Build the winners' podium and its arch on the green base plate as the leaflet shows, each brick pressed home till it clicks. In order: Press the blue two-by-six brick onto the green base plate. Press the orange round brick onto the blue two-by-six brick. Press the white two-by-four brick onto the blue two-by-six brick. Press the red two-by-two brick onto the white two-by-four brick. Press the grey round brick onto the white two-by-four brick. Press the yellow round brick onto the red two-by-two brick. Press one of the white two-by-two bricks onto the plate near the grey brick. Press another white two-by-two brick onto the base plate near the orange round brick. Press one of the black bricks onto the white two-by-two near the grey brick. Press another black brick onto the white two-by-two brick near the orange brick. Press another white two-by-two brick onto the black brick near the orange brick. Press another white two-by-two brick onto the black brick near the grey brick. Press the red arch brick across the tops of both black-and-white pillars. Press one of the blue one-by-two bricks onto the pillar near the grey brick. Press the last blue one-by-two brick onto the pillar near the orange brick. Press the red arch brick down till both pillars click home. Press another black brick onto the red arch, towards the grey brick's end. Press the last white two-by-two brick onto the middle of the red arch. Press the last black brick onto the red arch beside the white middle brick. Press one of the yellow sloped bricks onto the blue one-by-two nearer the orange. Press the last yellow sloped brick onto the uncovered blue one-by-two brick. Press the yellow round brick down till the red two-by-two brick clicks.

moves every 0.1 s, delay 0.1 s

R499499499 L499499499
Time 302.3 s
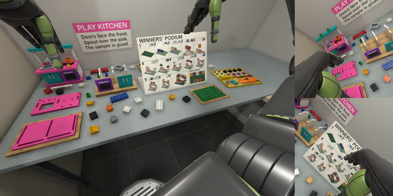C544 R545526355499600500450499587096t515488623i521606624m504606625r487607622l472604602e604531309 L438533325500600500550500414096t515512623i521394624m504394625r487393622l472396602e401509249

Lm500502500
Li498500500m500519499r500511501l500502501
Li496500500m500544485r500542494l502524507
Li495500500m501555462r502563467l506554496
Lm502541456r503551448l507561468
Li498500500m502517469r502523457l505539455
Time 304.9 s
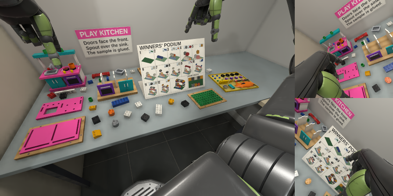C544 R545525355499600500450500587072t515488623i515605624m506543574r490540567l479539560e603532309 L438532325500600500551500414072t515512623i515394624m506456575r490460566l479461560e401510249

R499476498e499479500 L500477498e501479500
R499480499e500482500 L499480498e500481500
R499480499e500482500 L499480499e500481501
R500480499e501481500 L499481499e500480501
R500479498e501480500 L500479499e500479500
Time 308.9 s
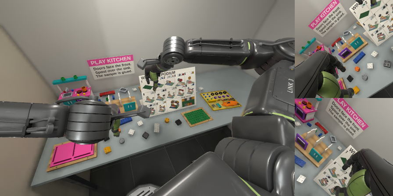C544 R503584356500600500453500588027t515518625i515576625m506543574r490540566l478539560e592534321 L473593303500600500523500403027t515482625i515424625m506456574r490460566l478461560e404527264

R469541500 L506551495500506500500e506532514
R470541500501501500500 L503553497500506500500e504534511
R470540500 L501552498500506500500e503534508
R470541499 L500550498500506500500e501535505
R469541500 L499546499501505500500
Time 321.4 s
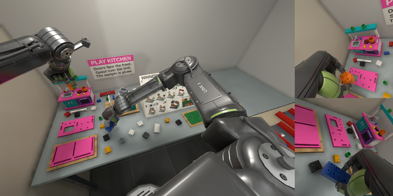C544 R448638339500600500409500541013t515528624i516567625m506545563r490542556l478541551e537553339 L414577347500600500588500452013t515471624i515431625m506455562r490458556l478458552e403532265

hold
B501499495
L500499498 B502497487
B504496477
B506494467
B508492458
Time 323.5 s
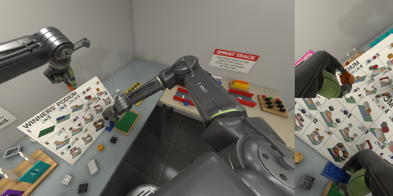C544 R448638338500600500409500541013t515528624i516567625m506545563r490542556l478541551e537553338 L415577347500600500588500452013t515471624i515431625m506455562r490458556l478458552e403532264

B509490452
B507492460
B505494468
B504496478
B502498488
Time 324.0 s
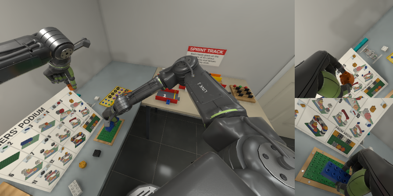C544 R448638338500600499409500541013t516528624i516567625m506545563r490543555l478542550e537553338 L414577347500600500588500452013t515471624i515431625m506455562r490458556l478458552e403532264

hold
hold
Lt504464483r500499499l500500499
hold
hold
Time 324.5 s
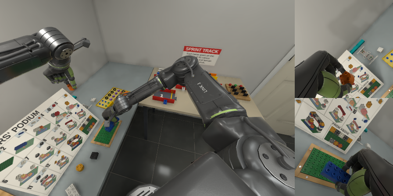C544 R448638339500600500409500541013t516528624i516567625m506545563r490543555l478542550e537553339 L414577347500600500588500452013t515471624i515431625m506455562r490458556l478458551e404532265

R497508499500496500500 L492508500500499500500
R492517498500491500500 L481518500500498500500
R489524498500488500500 L471527500500497500500
R488525499501488500500 L466532501500497500500
R493523498501492500500e490519497 L465533501500497500500
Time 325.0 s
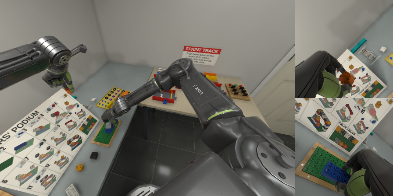C544 R445645339500600500405500530013t516528624i516567625m506545563r490543555l478542550e532556338 L407585348500600500589500454013t515471624i515431625m506455562r490457556l478458551e400537264

R498518498 L468530501501497500500
R501510499500499501500 L476524500501497500500
L483517500
L491508500
hold
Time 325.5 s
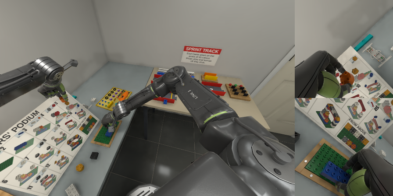C544 R443653338500600500403500523013t516528624i516567625m506545563r490543555l478542550e530563337 L392600349500600500591500459013t515471624i515431625m506455562r490457556l478458551e397546263

hold
Lt503465484
hold
hold
L502499498
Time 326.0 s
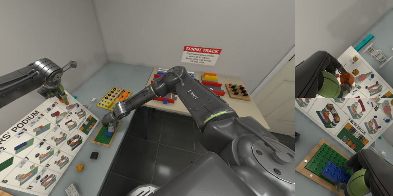C544 R443653339500600500403500523013t516528624i516567625m506545563r490543555l478542550e530563337 L391600349500600500591500459013t514471624i515431625m506455562r490457556l478458551e397546263

L502498498
R502498498
hold
R501499499
hold
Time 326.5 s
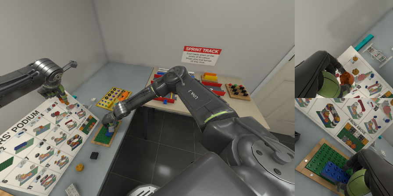C544 R443653338500600500403500523013t516528624i516567625m506545563r490543555l478542550e530563337 L391600349500600500591500459013t514471624i515431625m506455562r490457556l478458551e397546263

R500501497
R499505495
R499507494
R500506496
R501503499 L501499499
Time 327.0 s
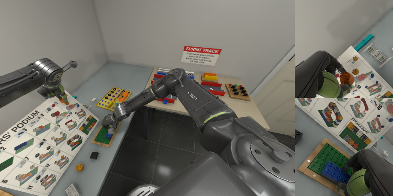C544 R443656337500600500403500523013t516528624i516567625m506545563r490543555l478542550e530565337 L391600349500600500591500459013t514471624i515431625m506455562r490457556l478458551e397546263

R501501501
hold
R500500499
R499500498
R499500500
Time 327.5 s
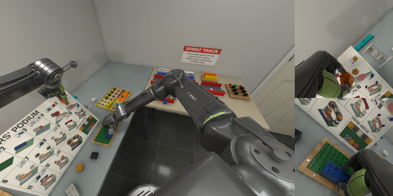C544 R443656338500600500403500523013t516528624i516567625m506545563r490543555l478542550e530566337 L391600349500600500591500459013t514471624i515431625m506455562r490457556l478458551e397546263

R501501500
R502505499 Lt506464484
R502506498
hold
hold
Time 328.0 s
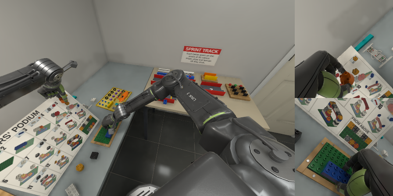C544 R442657338499600500403499523013t516528624i516567625m506545563r490543555l478542550e529566337 L391600349500600500591500459013t515471624i515431625m506455562r490457556l478458551e397546263

R502504498t503528490i504472490
R502502498t501510498i501490498
Rt500499500i500501500
R502502499t501497500i501503500
Rt501495500i501505500
R501498499t500493500i500505500m500499505r500498504l501498504
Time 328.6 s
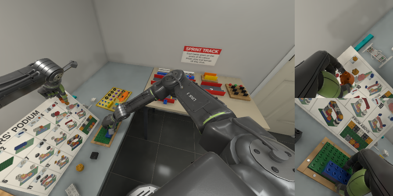C544 R443657338500600500403500523017t516525624i515571625m506545563r490543555l478542550e530566337 L391600349500600500591500459013t515471624i515431625m506455562r490457556l478458551e397546263

R501487499t499495500i500505500m500500506r500499503l500499503
R500478499t499506500i499495500m500499510r500498510l501498508
R499483499t499512500i499489500m500500507
R498493499500501500500t500512500i500489500l501499505
Rt500510500i501488500
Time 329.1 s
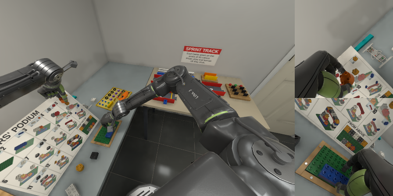C544 R442651338500600500403500523012t515528624i515567625m506543573r490540565l479539559e530562337 L391600349500600500591500459013t515471624i515431625m506455562r490457556l478458551e397546263

R499499500t500503499i501495499
Rt501515495i502484494m500500498r500500498l500500498
Rt500501499i500496499m500500501r500500499l501500500
R501500498t501513496i502486496m500500498r500500498l500500499
Rt502514495i503486495m500500497r500500497l501500497
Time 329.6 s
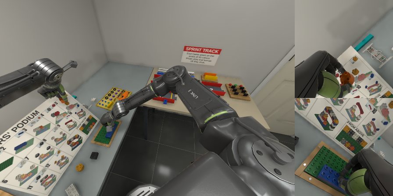C544 R442651338500600500403500524000t516539622i517554623m506544574r490540565l479539559e530562337 L392600349500600500591500459013t515471624i515431625m506455562r490457556l478458551e397546263

R501501499t499496502i499505502m500500501r500500501l500500501
R501504499499500499500t500496502i499504502m500500502r500500501l500500501
R502509498t499494502i497506502m500500503r500500503l500500503
R503513499500500499500t501503499i500497499m499500500r500500501l500500501
R505519499500501498500t500498501i499504501m500500501
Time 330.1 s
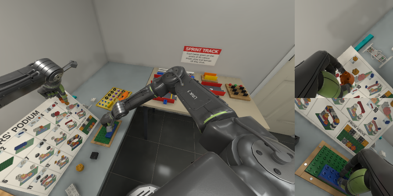C544 R441652338500600499403500524000t514537623i516556625m506544574r490540566l479539559e529563337 L391600349500600500591500459013t515471624i515431625m506455562r490457556l478458551e397546263

R505521500i499502501e493510497
R505521500499500498500t501501500i500499500m501500500e493509497
Rt502506499i501494498m500500497r500501498l501500498
R505522500t502511497i502490496r500500497
Rm500500497r500500497l501500497
